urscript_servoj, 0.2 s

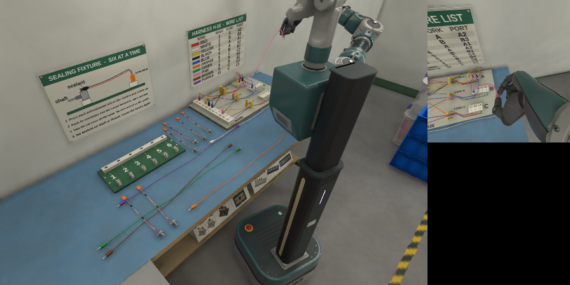R joints 110 64 -91 80 104 -82 45, 576 -306 1123, -21 50 -84, 91 -22 -36, 0, tips 18 36 106, 19 57 108, 6 46 62, -10 43 55, -22 42 51. Torso joints 661. Base. Camera -539 655 1608, 68 -33 -65, -45 -90 -1
servoj([1.9151, 1.1098, -1.5797, 1.4035, 1.8080, -1.4319, 0.7850])
rq_move(255)
set_thumb([0.018, 0.036, 0.106])
set_index([0.019, 0.057, 0.108])
set_middle([0.006, 0.046, 0.062])
set_ring([-0.010, 0.043, 0.055])
set_little([-0.022, 0.042, 0.051])
set_torso([0.661])
set_base([0.000, 0.000, 0.0000])

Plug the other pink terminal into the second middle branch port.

servoj([1.9079, 1.0877, -1.5789, 1.3779, 1.8064, -1.4271, 0.7804])
set_thumb([0.019, 0.045, 0.101])
set_index([0.021, 0.047, 0.102])
set_ring([-0.011, 0.044, 0.056])
set_base([0.000, 0.000, 0.0001])
